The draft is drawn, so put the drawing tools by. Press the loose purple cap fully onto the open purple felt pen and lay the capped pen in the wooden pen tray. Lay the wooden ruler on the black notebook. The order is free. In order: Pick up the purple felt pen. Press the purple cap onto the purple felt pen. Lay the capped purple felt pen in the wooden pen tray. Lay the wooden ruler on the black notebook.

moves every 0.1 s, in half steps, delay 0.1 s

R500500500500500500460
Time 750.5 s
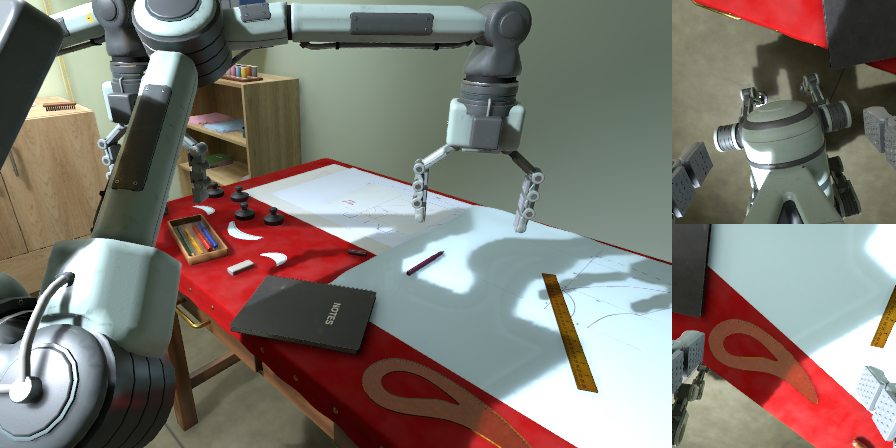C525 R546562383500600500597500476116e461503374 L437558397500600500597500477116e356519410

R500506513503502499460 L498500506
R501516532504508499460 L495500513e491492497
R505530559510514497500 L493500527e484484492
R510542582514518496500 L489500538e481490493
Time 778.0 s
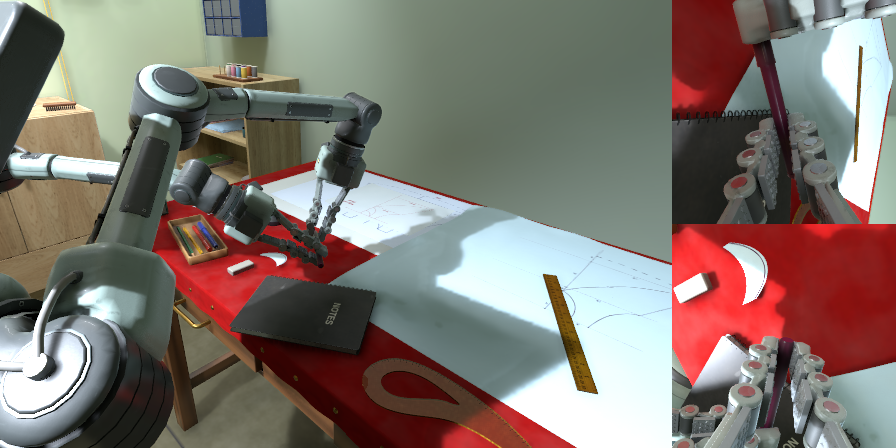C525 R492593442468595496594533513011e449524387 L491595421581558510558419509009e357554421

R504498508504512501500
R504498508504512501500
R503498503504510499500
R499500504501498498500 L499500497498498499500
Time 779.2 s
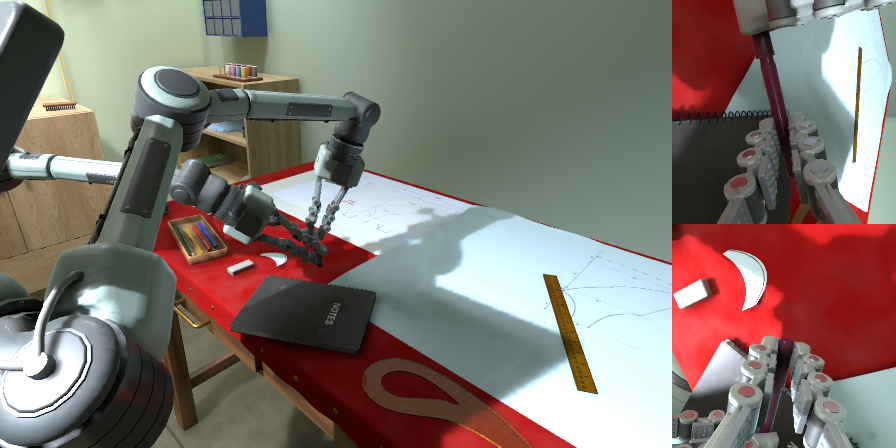C525 R491593444468595496594532512011e450526388 L491594422581558510557419509009e357554421

R498500512
hold
hold
R501500490
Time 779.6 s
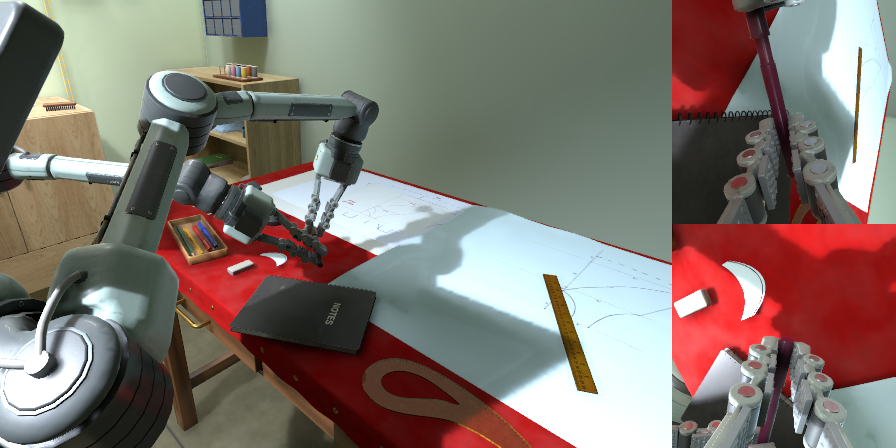C525 R491593446468595496594532512011e451526388 L491594422581558510557419509009e357554421

R502500482
R504498482
R503500486
hold
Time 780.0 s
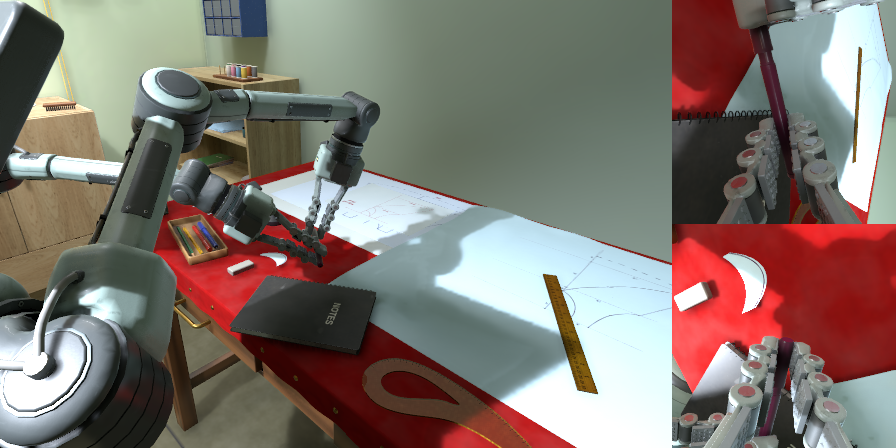C525 R491593443468595497594532512011e449525388 L491594422581558510557419509009e357554421

R501500496
R501500496
hold
hold
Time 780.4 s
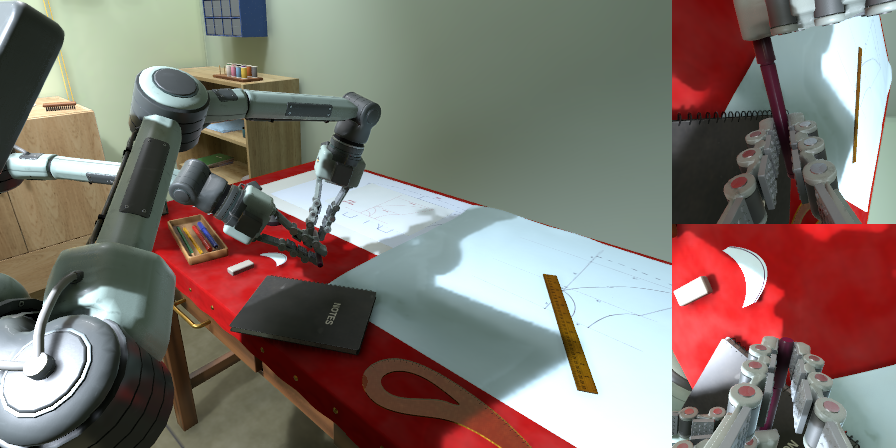C525 R491593442468595497594532512011e448525387 L491594422581558510557419509009e357554421

R500500500
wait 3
R501500498498500499500
Re505492498
R501500498
hold
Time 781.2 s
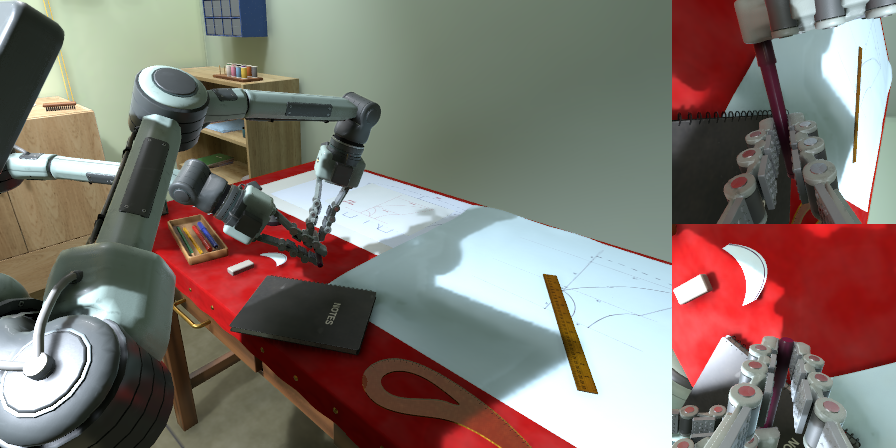C525 R491593442468595496594532512011e449524387 L491594421581558510557419509009e357554421

hold
hold
R499498502
R499500504
R498500506
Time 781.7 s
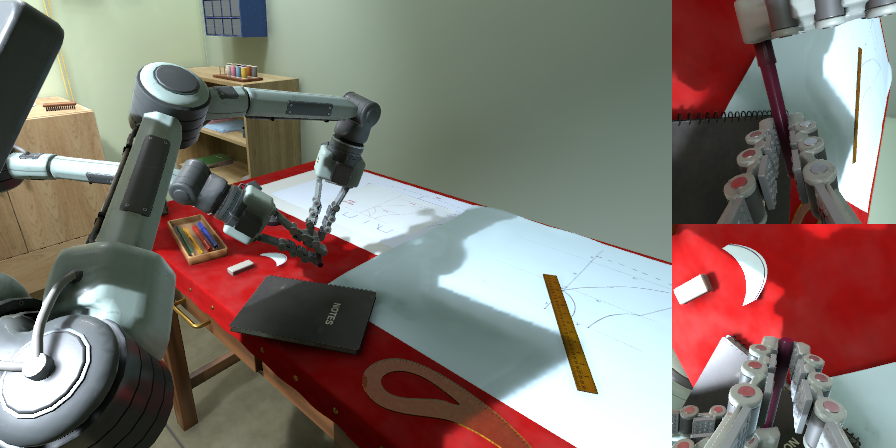C525 R491593442468595496594532512011e449524387 L491594422581558510557419509009e357554421

R498500506
R498500506
hold
hold
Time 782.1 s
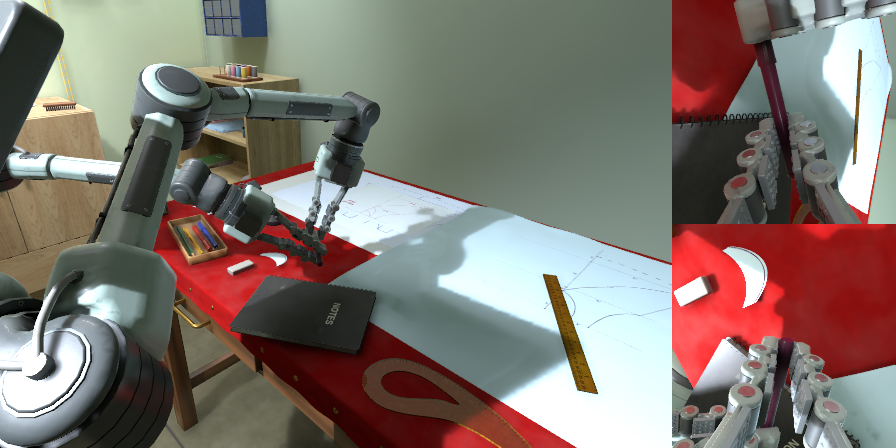C525 R491593443468595495594532512011e449524387 L491594422581558511557419510009e357554421

R500500506
R499500510
R499500510
R499500510502500501500
hold
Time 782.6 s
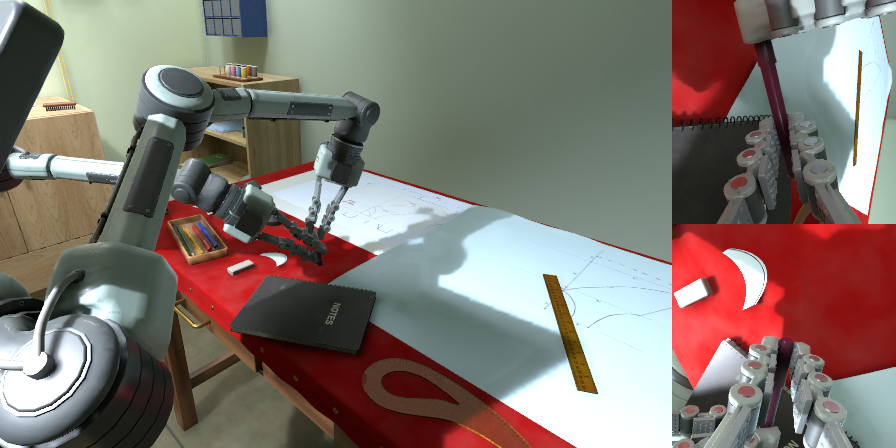C525 R491593443468595495594533512011e450525388 L491594423581558511557419510009e356554421

hold
hold
R503498503504508499500
R506498500506514500500
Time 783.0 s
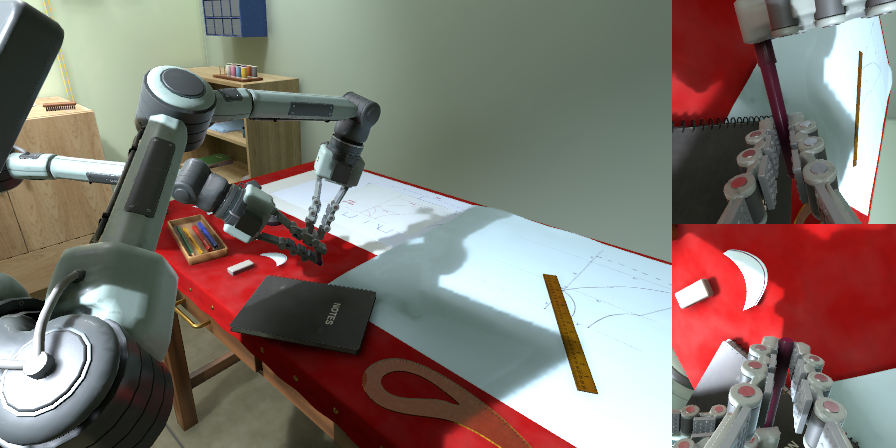C525 R491593443467594495594533512011e450525388 L491595423581558511557419510009e356554421

R505496504506516500500
R502498505504512499500
R497500501500496500500
R495502496496484499500
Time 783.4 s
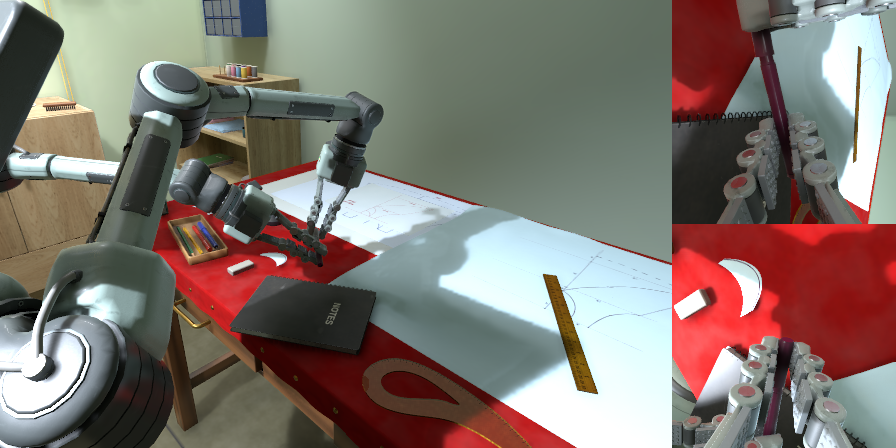C525 R492593444467594500594533505011e449524387 L491594422581558510557419508009e357554421

R497502497496486499500
R499500497
hold
hold
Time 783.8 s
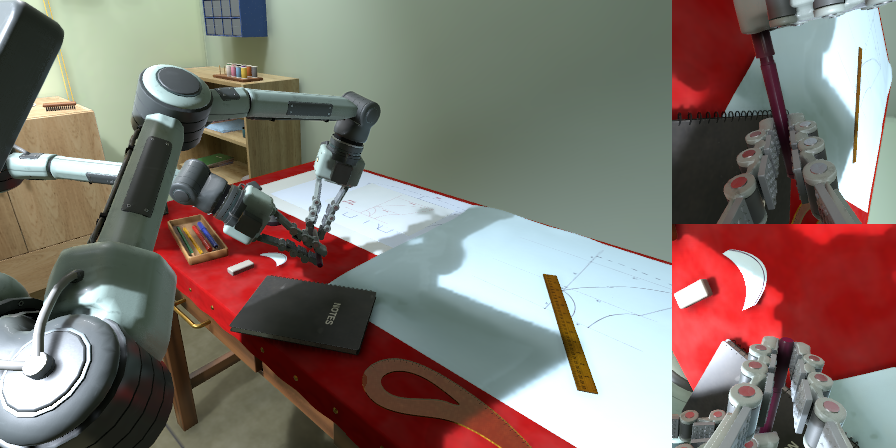C525 R491593443468595496594532512011e449525387 L491594421581558510557419509009e357554421

R497500509
R496500518
R497500516
R499500510
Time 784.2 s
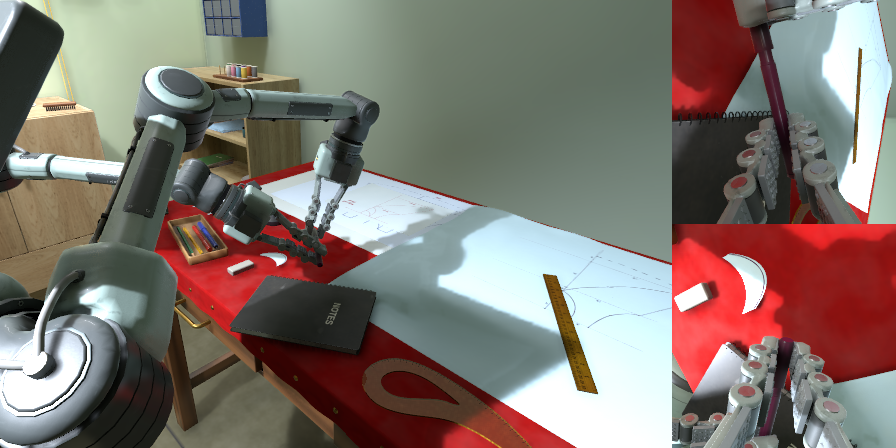C525 R491593445468595496594532512011e451526388 L491594422581558510557419510009e357554421

R501500496
R503500484
R502498482
R501500485
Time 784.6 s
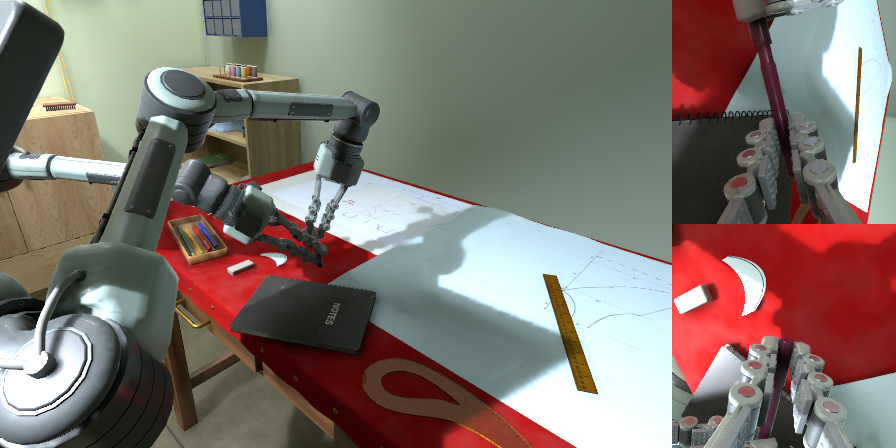C525 R491593444468595496594533512011e450525388 L491594421581558510557419509009e357554421

R501500490
R502500494
R501500496
hold
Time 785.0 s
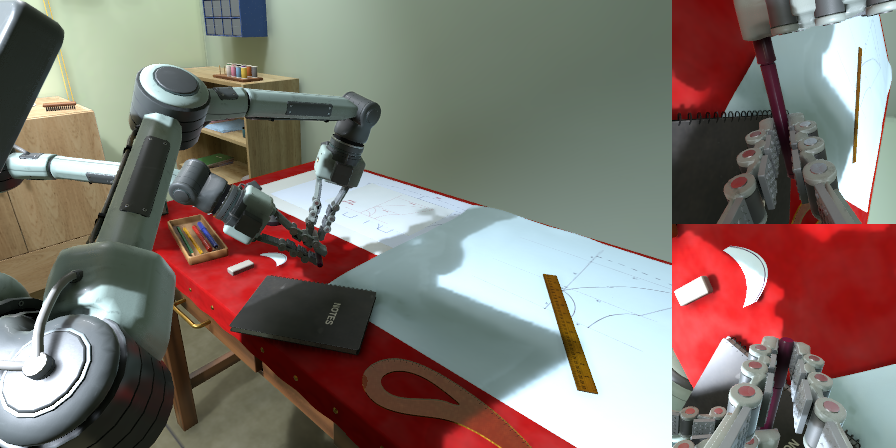C525 R491593442468595496594533512011e449524387 L491594422581558510557419509009e357554421

R501500498
hold
hold
R499500502
R498500506
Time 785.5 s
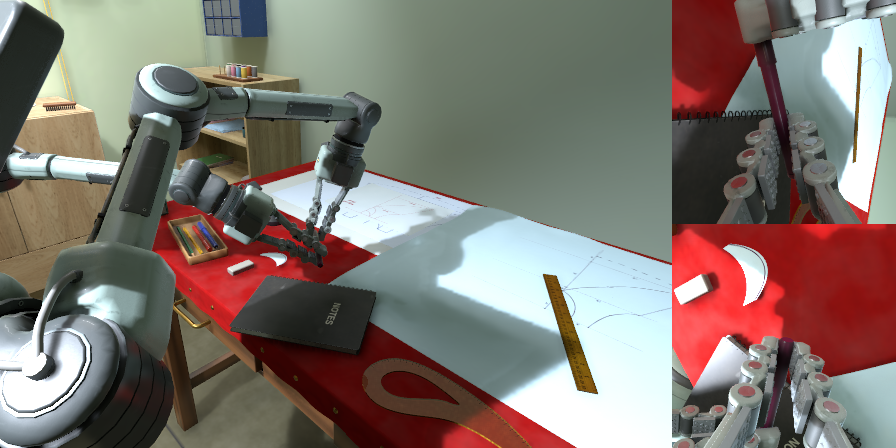C525 R491593442468595496594532512011e449524387 L491594421581558510557419509009e357554421

R497500508
R499500510
R498500512
R497500514
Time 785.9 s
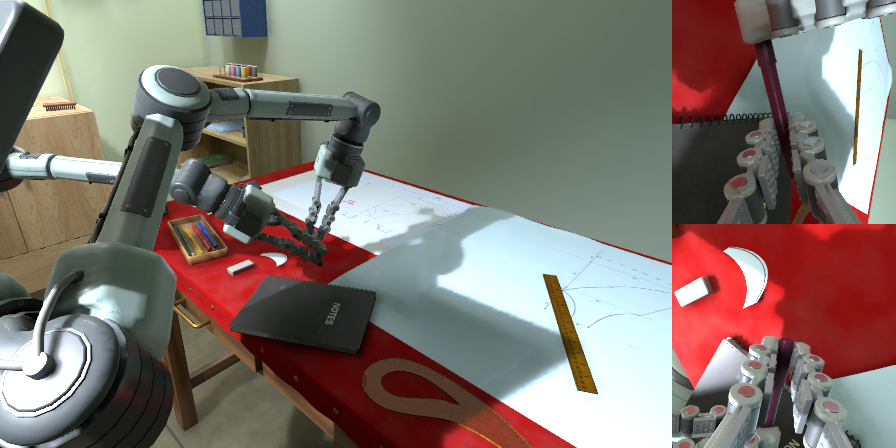C525 R491593443468594495594533512011e450525388 L491594423581558511557419509009e357554421

R497500516
hold
hold
hold
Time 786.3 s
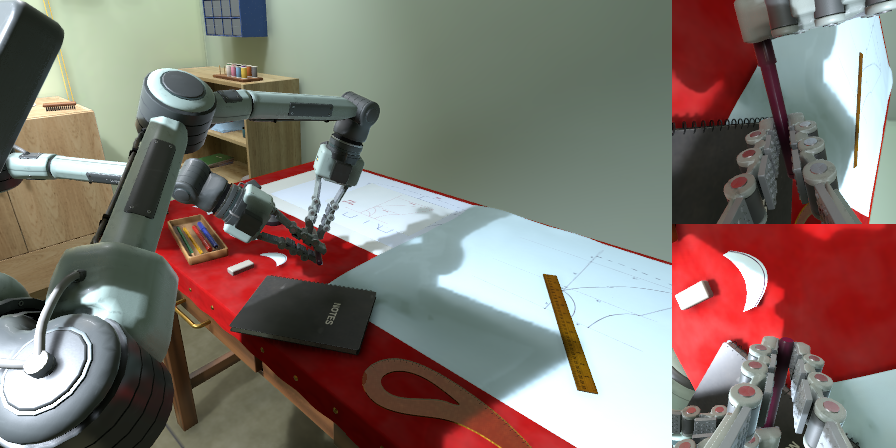C525 R491593444468594494594533511011e450526388 L491595423581558511557419510009e356554421

R498498512506500500500
R499498515
R499498516506498500500
R499498516
hold
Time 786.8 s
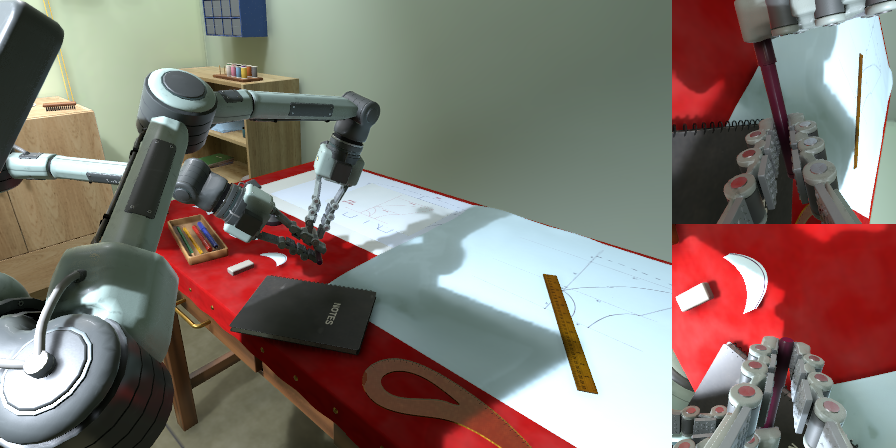C525 R491593445467594495593533512011e451526388 L491595424580558512557419510009e356554421

hold
R501500504
R501500496503500499500
R503498492
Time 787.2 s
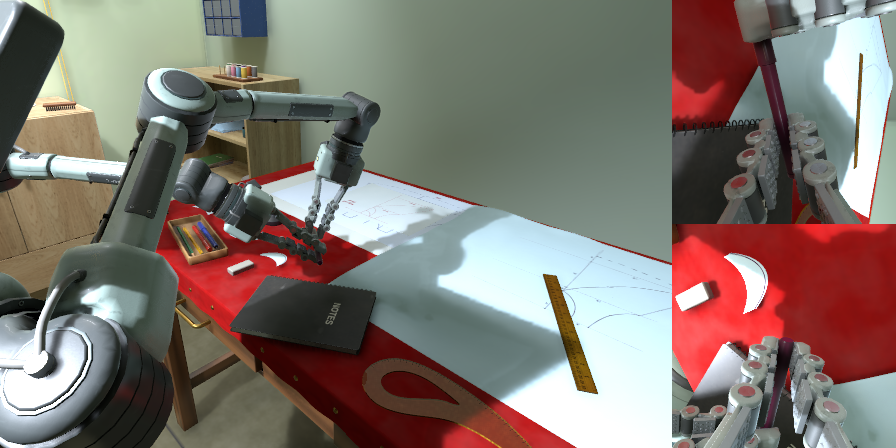C525 R491593444467594495594533512011e450525388 L491595423581558511557419510009e357554421

R503498492
R501500496
hold
R500500500
hold
R499500502502500501518
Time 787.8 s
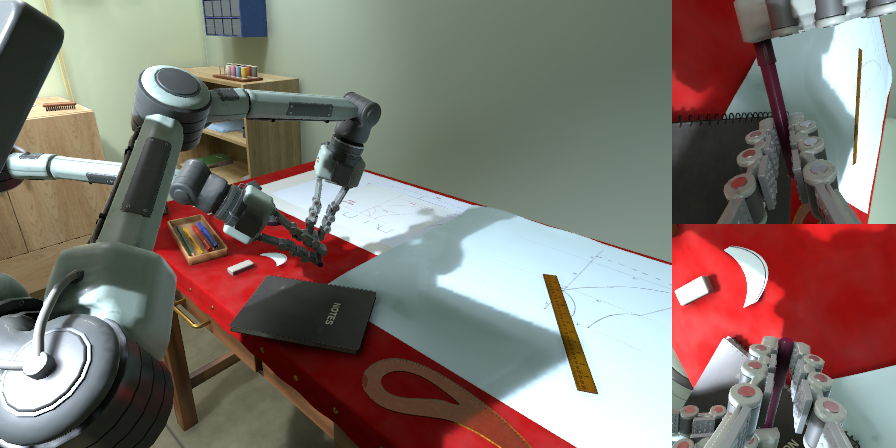C525 R491593442467594496594533513011e449525388 L491594422581558511557419509009e357554421

R499500502
hold
hold
hold
hold
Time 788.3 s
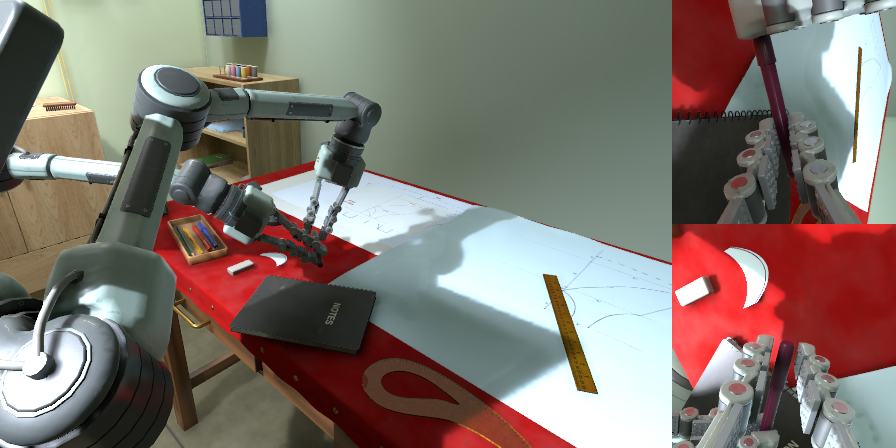C525 R491593443467594496594533513029e449525387 L491594421581558510557419509009e357554421

R501498503
R504482512
R516468520501502498512
R549470506504506495500
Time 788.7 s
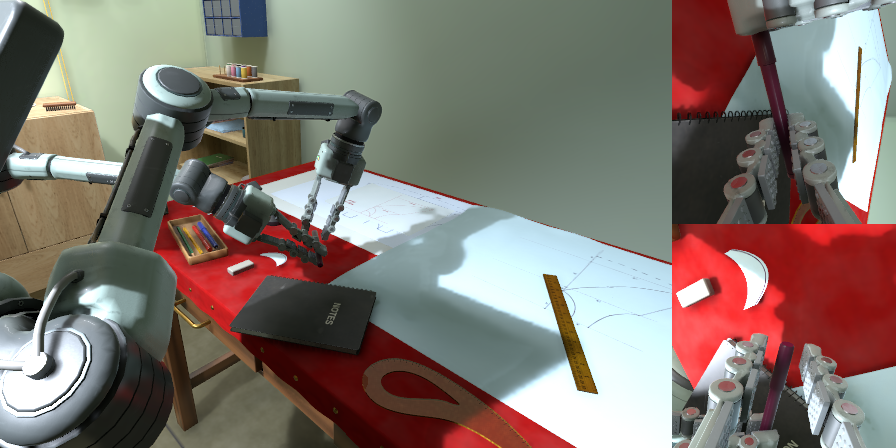C525 R492590444467594497594533513029e452524388 L491594422581558510557419509009e357554421

R583484480505510493500 L497500501
R600498463506512494500e541484493 L486500510498498506500
R601506455507512492500e539484492 L470500519496498511500
R599508452507512492500e539488492 L450500533495496520500
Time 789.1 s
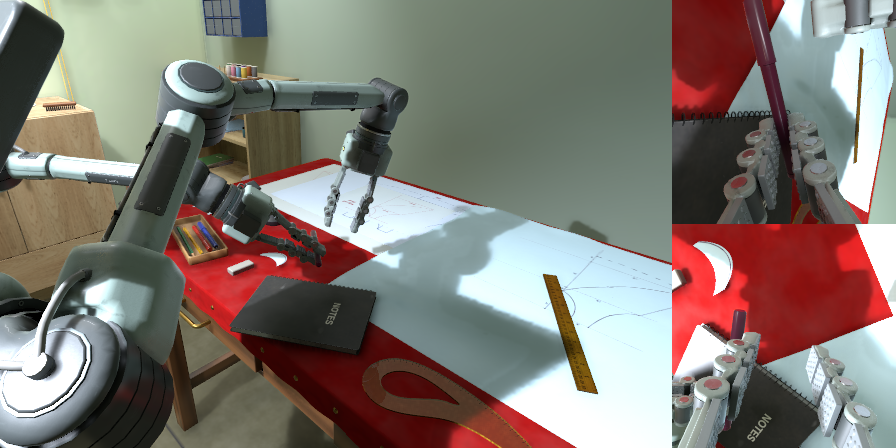C525 R510588440472596502596528507041e460522386 L489594423579560510559420511009e355552420

R601510453508512490500e541494493 L434500545491492526500
R603510453508512490500e542496494 L425500550489490530500
R601510453506512489500e547498493 L423500551489490530500
R599510452506512489500e549500492 L422500553488492530500
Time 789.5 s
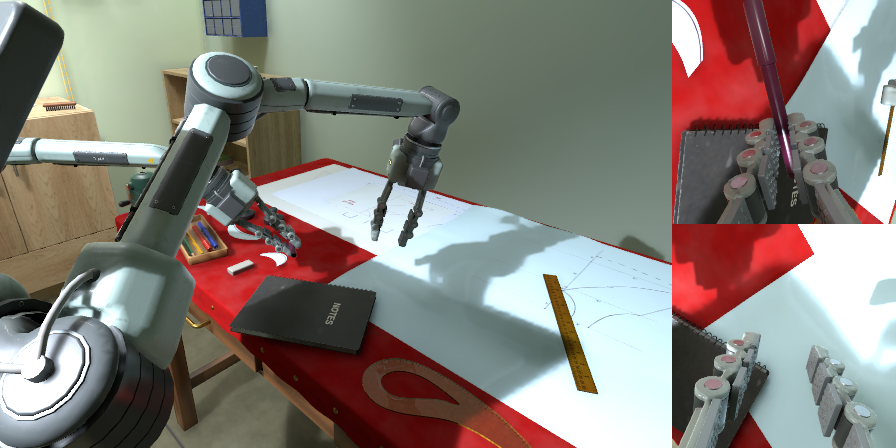C525 R532590429479597510598521499041e471521385 L474594433565575510573434519009e349547420

R599512452506512489500e553502489 L420502553485490531500
R601510453506512489500 L420500553485490531500
R602510451506512489500 L420498553486490529500
R601510453506512489500 L420500555484490528500
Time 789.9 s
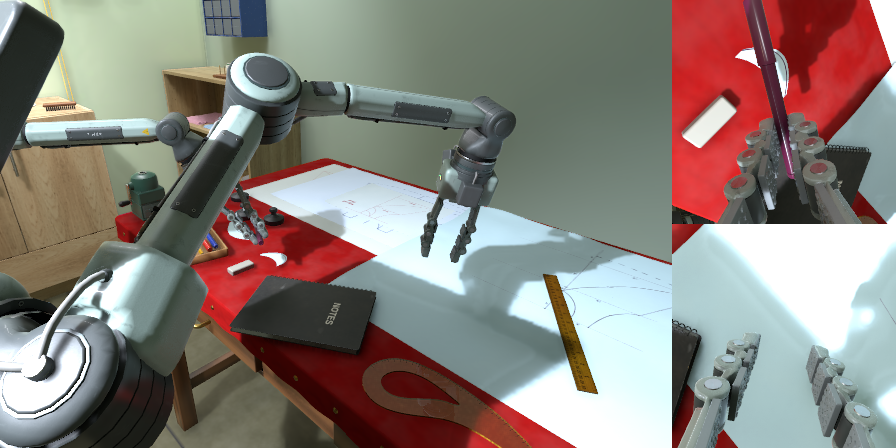C525 R554592418487598516599514491041e484522382 L457594444547588505583454531009e346544419

R601510453504512489500 L420500555484488528500
R601510453504512489500 L420500553483488530500
R601512453506512489500e566510470 L421500551483488530500
R599512452506512489500 L423502551482488528500
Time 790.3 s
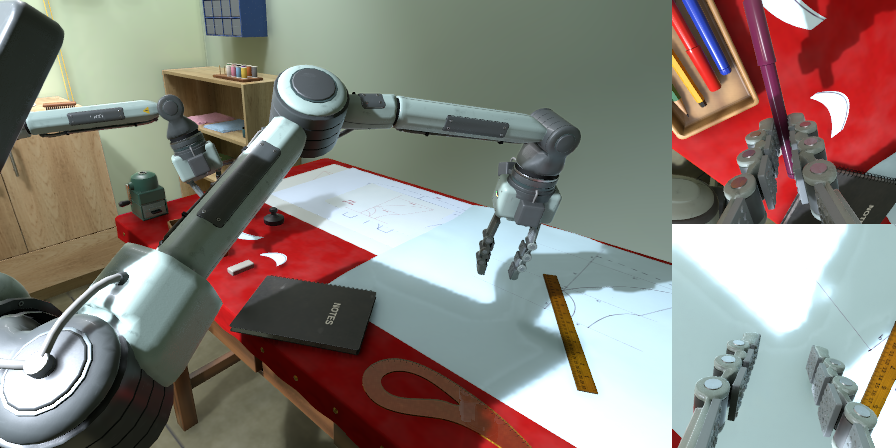C525 R577594407496598520598507482041e498525376 L439594456527596496588477542009e348542419

R597514453504510489500 L425504550483488526500
R583526461504508489500 L437518540485490520500
R563540471503508491500 L457532527490492516500
R535546485 L478538516495496509500
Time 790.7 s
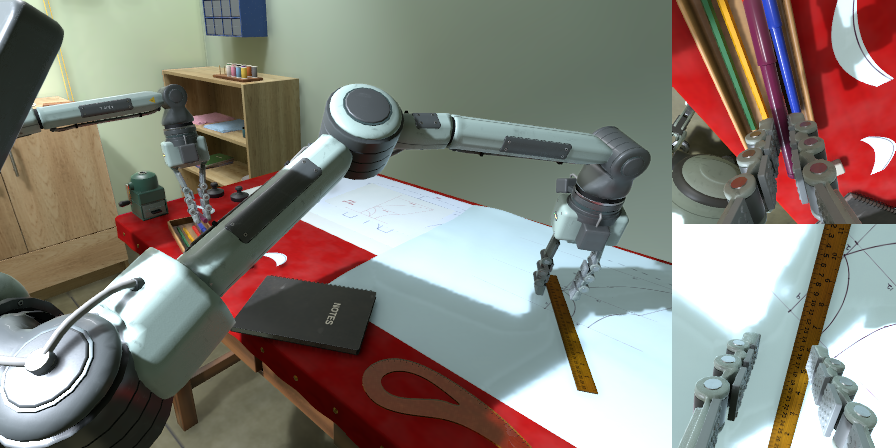C525 R596599398505597523597501476041e511530370 L425596465512598485586497551009e353543419

R512544496 L494534506
R503526499 L499522502
hold
R497500501
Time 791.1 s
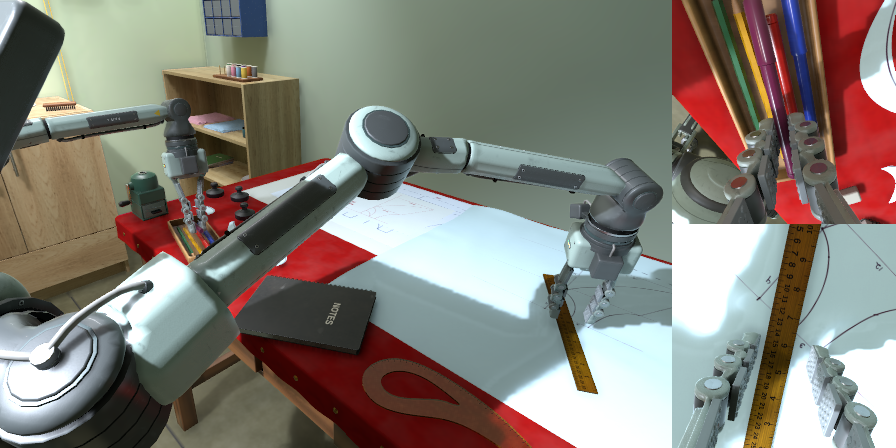C525 R599607396506597524597500474041e512534371 L423603467510598484586500552009e354546420

R499500502
L500500500
L500504500
L498506499
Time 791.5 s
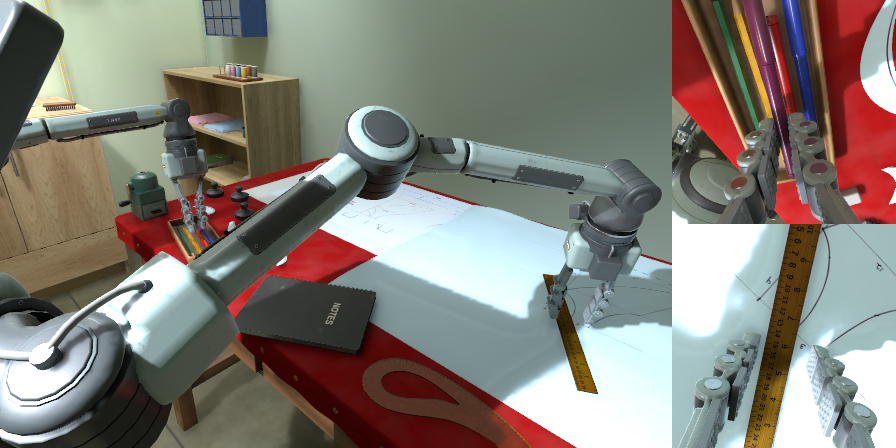C525 R599607396506597524597500474041e512534371 L423602467510598484586500552009e353546420

L498508499
L499508497500502500500e500496500
R500504500 L499508497
R503508499 L500506500
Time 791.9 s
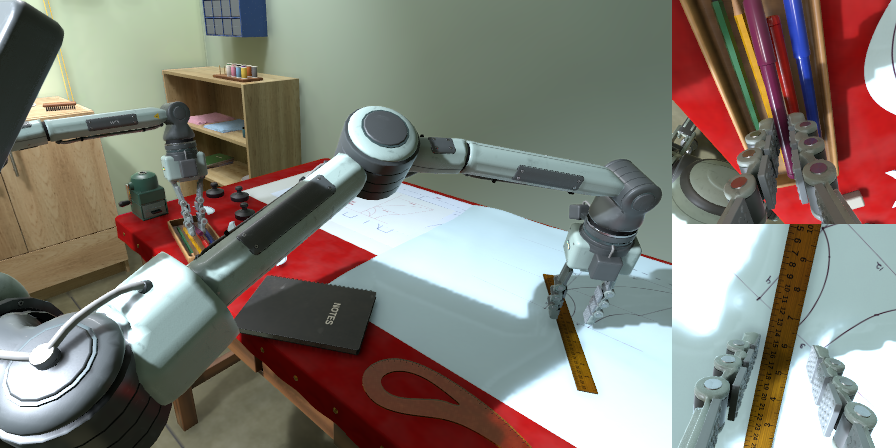C525 R599607396506597524597500474041e512534371 L422604466510598484586500551009e353546420

R503510499 L500508500
R503512499 L500508500
R500510500
R500510500
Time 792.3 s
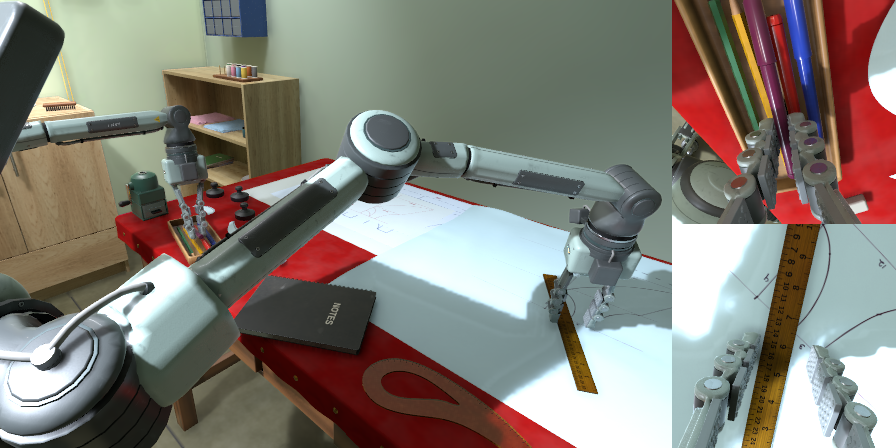C525 R600609396506597524597500474041e513535371 L422606466510598484586500551009e353546420

R500508500 L500500500
R500508500
R500500500
hold
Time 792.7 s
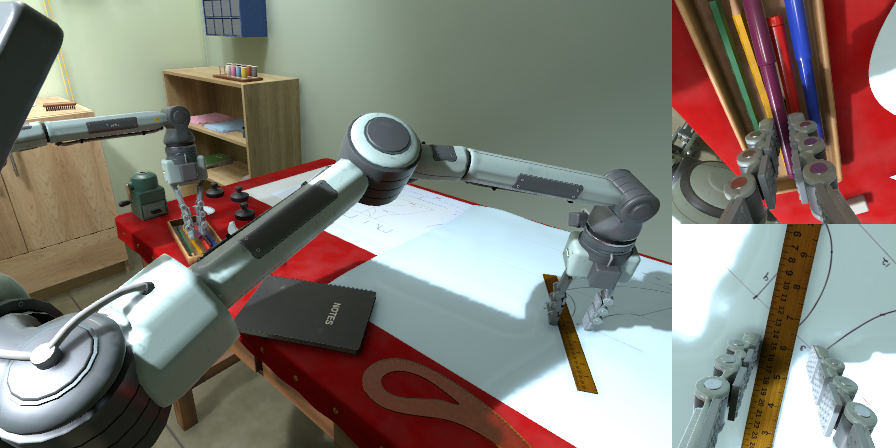C525 R600610396507597524597500474041e513536371 L422606466510598484586500551009e353546420

hold
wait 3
R500502500500500500480 L500500500500500500511
hold
hold
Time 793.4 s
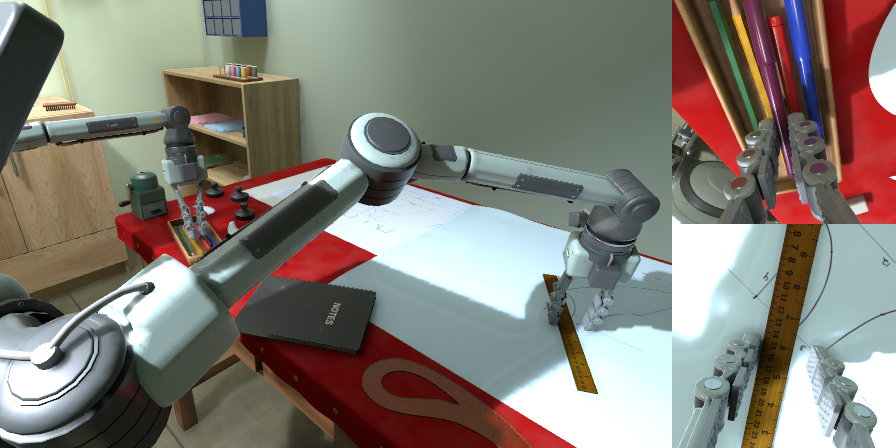C525 R600610396506597524597500474041e513536371 L422606466510598484586500551009e353546420

R500504500
hold
hold
hold
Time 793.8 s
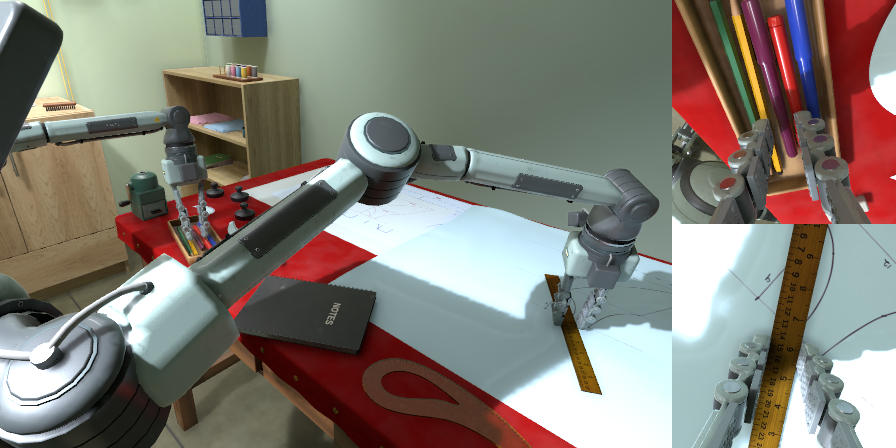C525 R599610396506597524597500474025e513536371 L422606466510598484586500551020e353546420

hold
R501482498 L500488500500500500540
R494460498500498500500 L500474500
R463446502500482500500 L500456500
R429448503500466500500 L500446500
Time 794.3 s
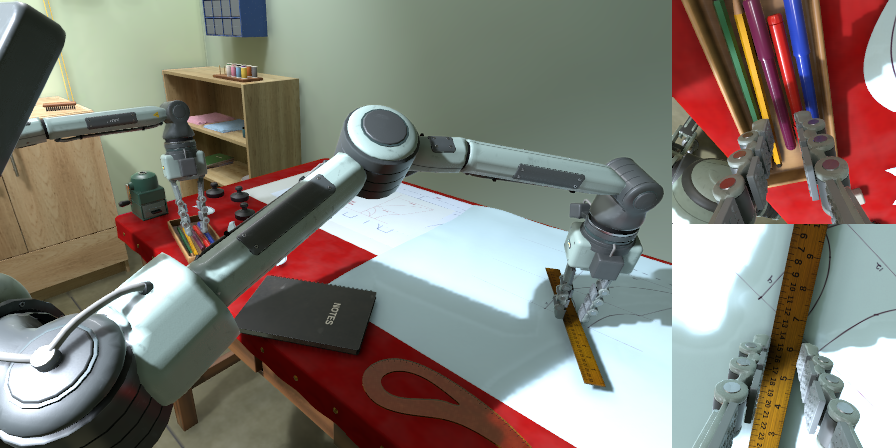C525 R596603396505597524598500480025e510531371 L422600466510598484586500551028e353544419

R405468505500456500500 L500442500
R392488505500450500500 L500444500
R388496505497446501500e426454517 L500458500
R388498505497446501500e431458510 L500472500
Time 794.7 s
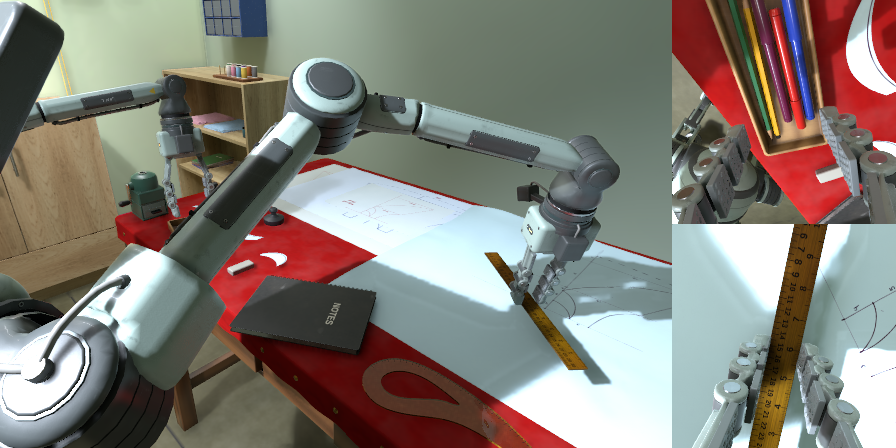C525 R574598397497597525599499516025e493519376 L422589466510598484586500551060e355539418

R388498505499446502500e430462507 L500486500
R386498505499446502500e428466507
R386498505499446502500e428470505
R389498504497446501500e428474500
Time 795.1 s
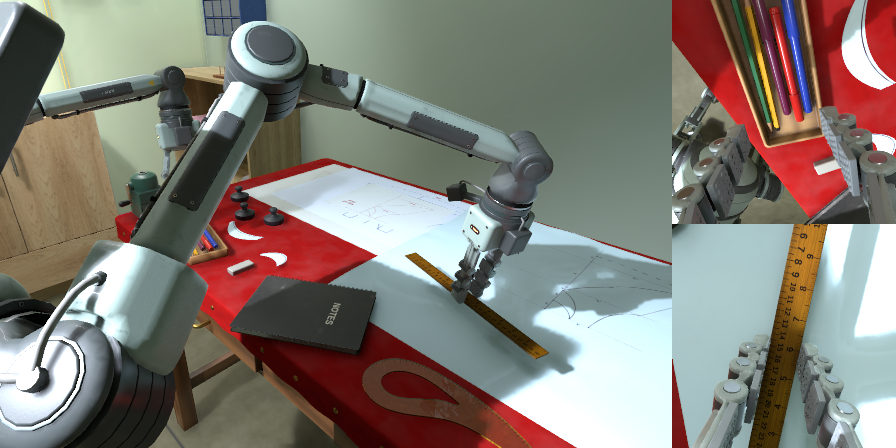C525 R550598399488597522585499553025e477511377 L422587466510598484586500551060e355538418

R388498505497446501500e427476498
R386498505499446502500e425478495
R387498503499446502500e424480493
R389498504499446502500e424484488
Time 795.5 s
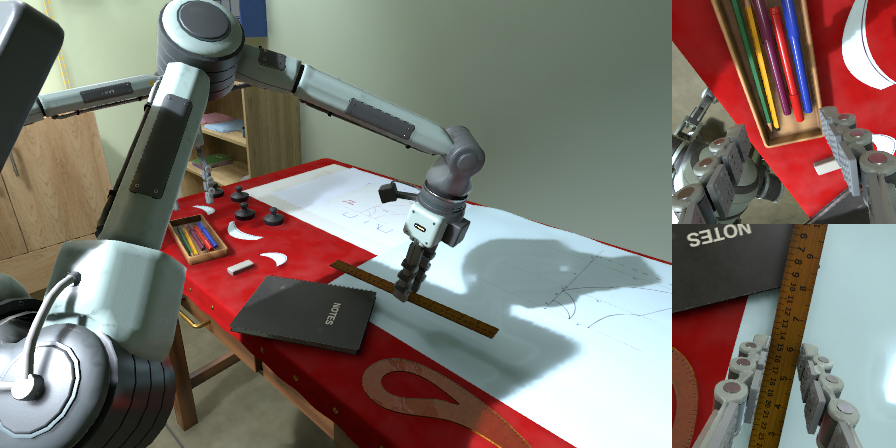C525 R525597400481597515557499582025e459506376 L422587466510598484586500551060e355538418

R390500506499446502500e422488486
R393504503499448502500e424494486
R413524501499458502500e447496488
R438544502499470502500e482492490
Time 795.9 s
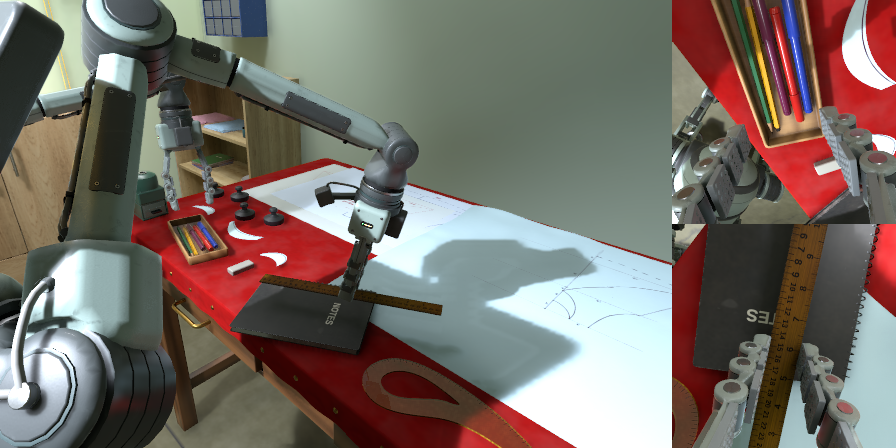C525 R503599400477597506523499597025e444504373 L422587466510598484586500551060e355538418

R470546502499484502500e506494496
R491534501500496500511
R498518499
R500506500
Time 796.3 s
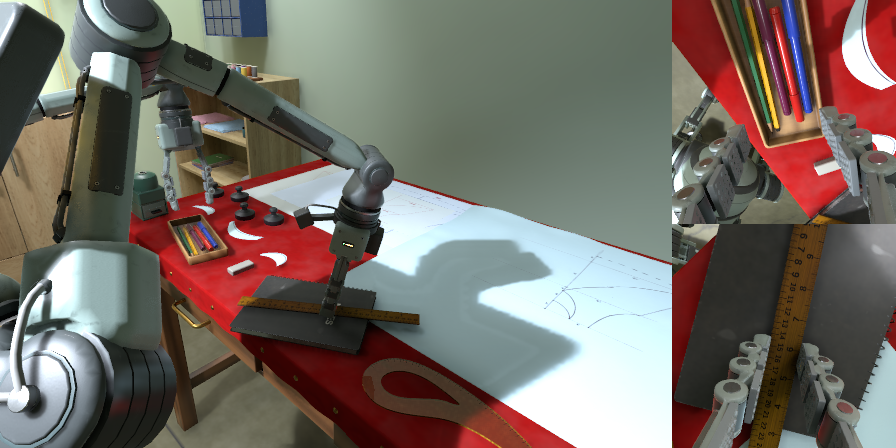C525 R499607401476597504517500599026e444504374 L422587466510598484586500551060e355538418

hold
hold
hold
R500498500500500500524
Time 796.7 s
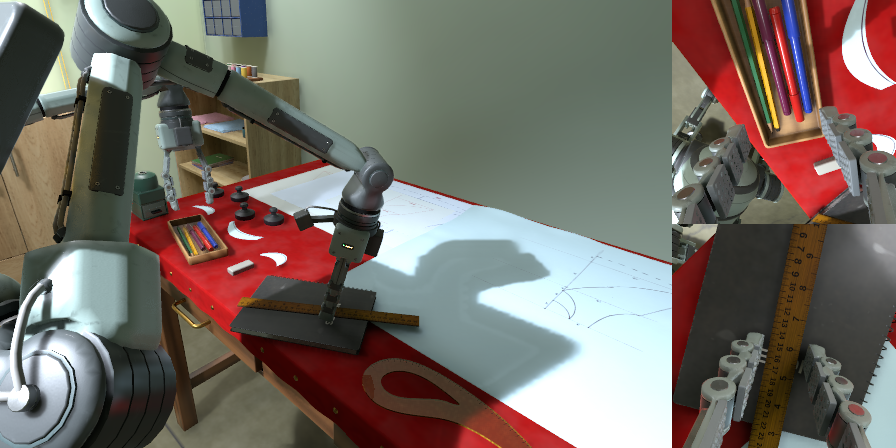C525 R499607401476597504517500599036e444504374 L422587466510598484586500551060e355538418

R500484500
R500466500
R500446500
R499434502
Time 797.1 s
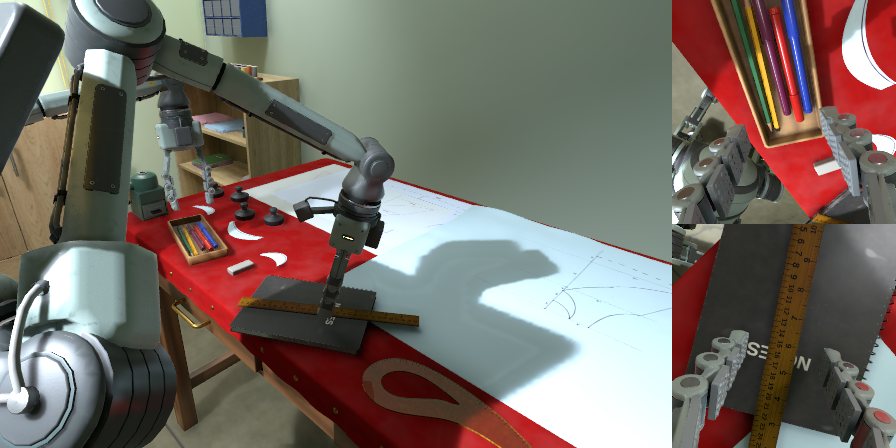C525 R499600401476597504517500599060e442502371 L422587466510598484586500551060e355538418

R500442500
R500460500
R500480500
hold
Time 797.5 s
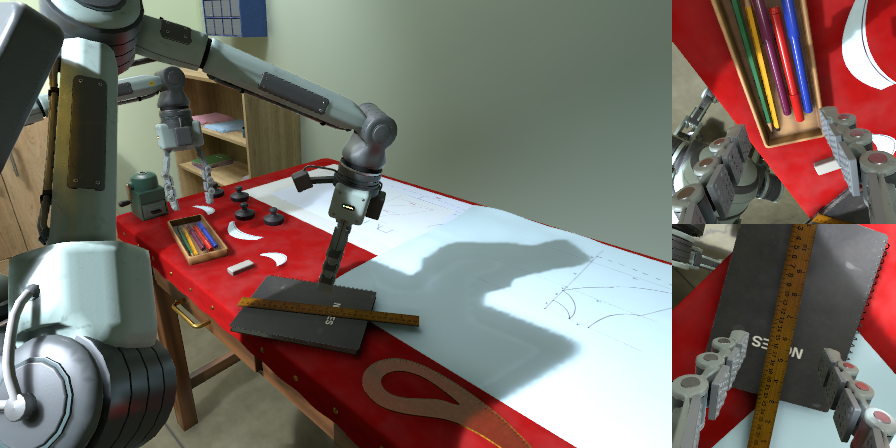C525 R499590401476597504517500599060e440500368 L422587466510598484586500551060e355538418

hold
hold
hold
hold
